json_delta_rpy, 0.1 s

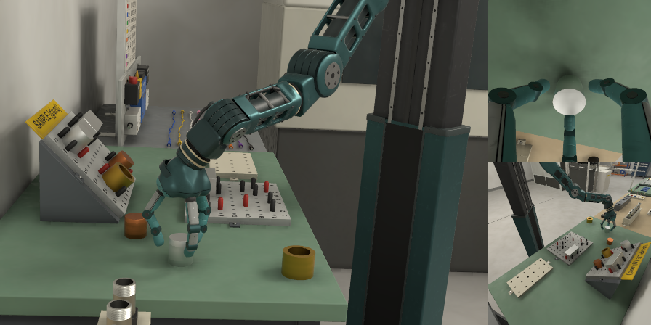R 605 -6 43, 0 0 -100, -65 76 0, 65, tips 0 -41 153, 35 20 152, -36 21 153. Base. Camera 1347 939 499, -66 -71 -24, -74 67 6

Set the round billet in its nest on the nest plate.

{"arm": {"grip": 0.41, "thumb": {"thumb_x": 0.0, "thumb_y": 2.8, "thumb_z": -0.4}, "index": {"index_x": -2.4, "index_y": -0.9, "index_z": -0.1}, "middle": {"middle_x": 2.5, "middle_y": -1.2, "middle_z": 0.1}}}
